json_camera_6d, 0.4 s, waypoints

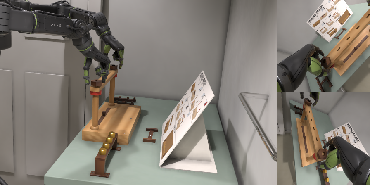R -162 -45 1364, -7 97 25, 75 -12 65, 37, tips 15 11 124, 15 82 125, 7 44 74, -10 40 66, -22 39 59. L -118 -127 1679, -7 97 25, -90 -17 39, 37, tips 15 -11 125, 15 -82 125, 7 -43 74, -10 -40 66, -21 -39 59. Base. Camera 547, 7 -96 -25
{"right": {"position": [-0.162, -0.045, 1.364], "rotation": [-0.660, -0.230, 0.715, 0.748, -0.118, 0.653], "gripper": 0.037, "thumb": [0.015, 0.011, 0.124], "index": [0.015, 0.082, 0.125], "middle": [0.007, 0.044, 0.074], "ring": [-0.010, 0.040, 0.066], "little": [-0.022, 0.039, 0.059]}, "left": {"position": [-0.118, -0.127, 1.679], "rotation": [-0.423, 0.198, -0.884, -0.903, -0.171, 0.394], "gripper": 0.037, "thumb": [0.015, -0.011, 0.125], "index": [0.015, -0.082, 0.125], "middle": [0.007, -0.043, 0.074], "ring": [-0.010, -0.040, 0.066], "little": [-0.021, -0.039, 0.059]}, "base": [0.000, 0.000, 0.000]}

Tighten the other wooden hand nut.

{"right": {"position": [-0.161, -0.045, 1.363], "rotation": [-0.972, -0.121, 0.200, 0.223, -0.234, 0.946], "gripper": 0.036, "thumb": [0.015, 0.011, 0.124], "index": [0.015, 0.083, 0.125], "middle": [0.007, 0.044, 0.074], "ring": [-0.010, 0.040, 0.066], "little": [-0.022, 0.039, 0.059]}, "left": {"position": [-0.117, -0.127, 1.677], "rotation": [0.189, 0.261, -0.947, -0.979, -0.024, -0.202], "gripper": 0.037, "thumb": [0.015, -0.011, 0.124], "index": [0.015, -0.083, 0.125], "middle": [0.007, -0.044, 0.074], "ring": [-0.010, -0.040, 0.065], "little": [-0.021, -0.039, 0.060]}, "base": [0.000, 0.000, 0.000]}
